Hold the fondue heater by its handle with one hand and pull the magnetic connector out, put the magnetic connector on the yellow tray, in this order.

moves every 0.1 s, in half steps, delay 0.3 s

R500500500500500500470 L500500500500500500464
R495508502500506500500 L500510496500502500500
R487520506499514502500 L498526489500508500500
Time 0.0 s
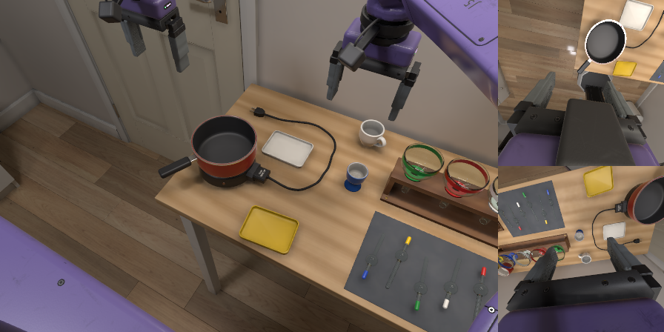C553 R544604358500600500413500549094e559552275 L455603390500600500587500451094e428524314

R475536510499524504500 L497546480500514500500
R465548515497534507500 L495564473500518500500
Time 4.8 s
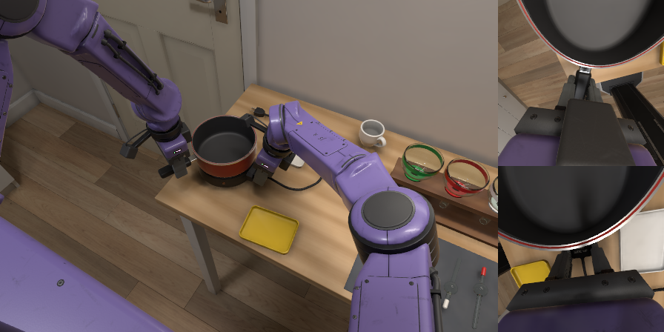C553 R503681378477597511546500589037e542599297 L453668373500600500553500415025e434540336

R513500494
R516500491
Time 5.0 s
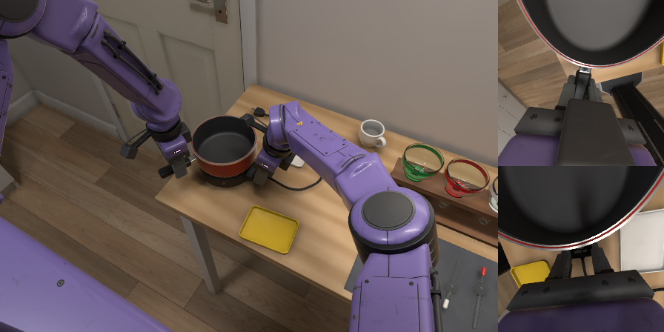C553 R503681378477597512546500589037e541599297 L453668373500600500553500415025e434540336

R519498490e519488494
R522496487e525484490
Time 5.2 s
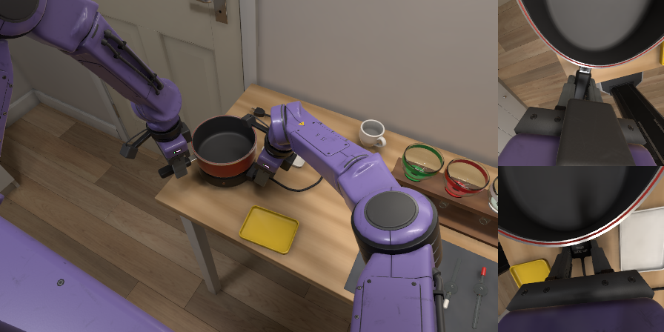C553 R504681377477597511546500589037e542599297 L453668373500600500553500415025e434540336

R521494489e523484489
R516494491
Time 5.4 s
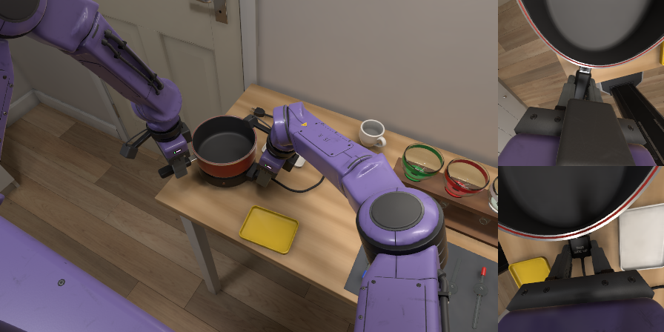C553 R506681377477597512547500589037e544598296 L453668373500600500553500415025e434540336

hold
hold
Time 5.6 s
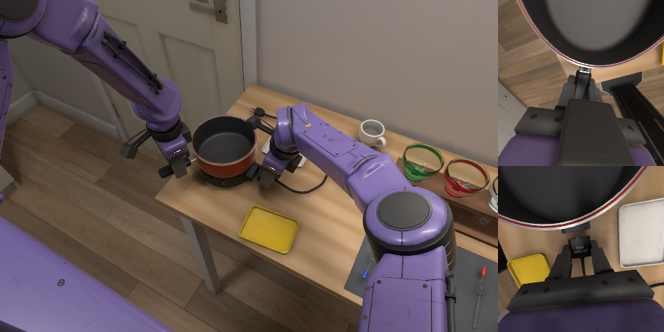C553 R507681376477597512546500589037e545597296 L453668373500600500553500415025e434540336

R500500500
hold
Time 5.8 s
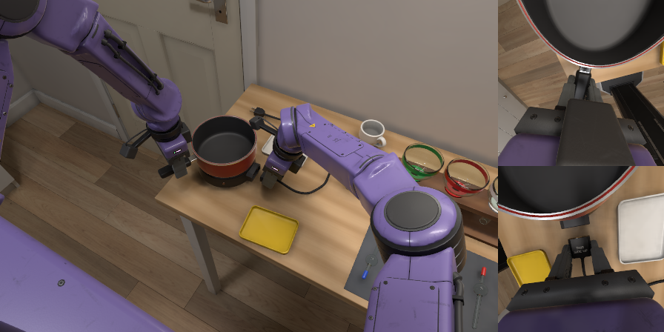C553 R509680375477597512547500589037e547596295 L453668373500600500553500415025e434540336

hold
R498496489500494500500
R498490471502486501500
R496484447502474501500
